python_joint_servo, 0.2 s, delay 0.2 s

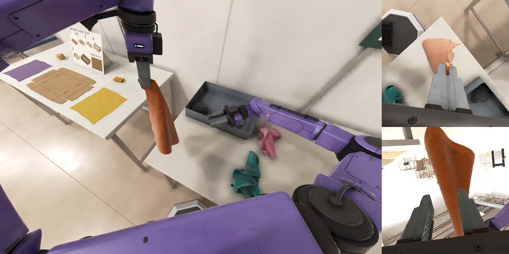R joints 62 75 100 103 3 -69 -81, 463 -183 1023, 1 98 -21, -100 1 0, 36. L joints 135 14 78 76 2 -141 25, 454 47 1274, 0 17 -98, 100 0 0, 3. Torso joints 784. Base. Head -11 54. Camera 121 -15 1490, 57 -12 -81, -20 -98 0
right.servo_j([1.089, 1.304, 1.747, 1.799, 0.045, -1.202, -1.409])
right.gripper.move(0.036)
left.servo_j([2.348, 0.236, 1.366, 1.318, 0.030, -2.463, 0.431])
left.gripper.move(0.003)
torso.move(0.784)
base.move(0.000, 0.000, 0.000)
head.move(-0.201, 0.949)

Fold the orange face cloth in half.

right.servo_j([1.090, 1.304, 1.747, 1.800, 0.044, -1.201, -1.408])
left.gripper.move(0.001)
base.move(0.000, 0.000, -0.001)
head.move(-0.199, 0.949)
